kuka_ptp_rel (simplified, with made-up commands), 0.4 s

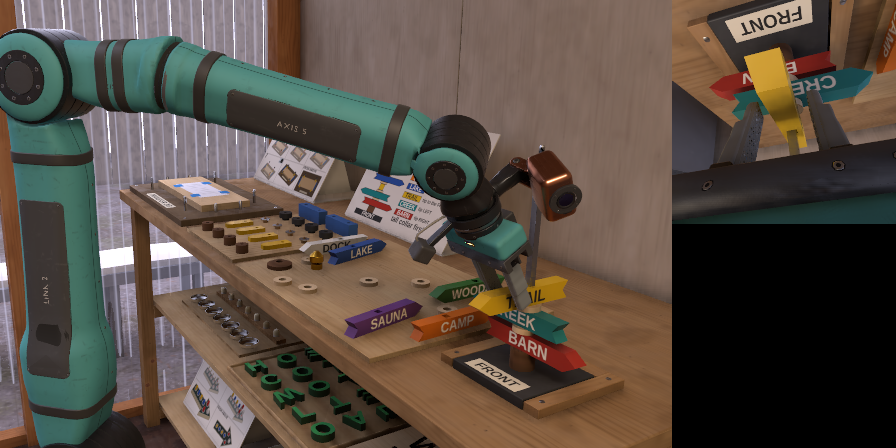R joints 51 -6 109 24 56 -53, 505 -429 956, 49 -7 -87, 14 99 1, 44. Camera -241 -982 1288, 61 75 -26, 78 -62 1

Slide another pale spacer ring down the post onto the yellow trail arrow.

PTP_REL {A1 -1.51, A2 -6.75, A3 0.11, A4 -2.07, A5 5.34, A6 3.96}
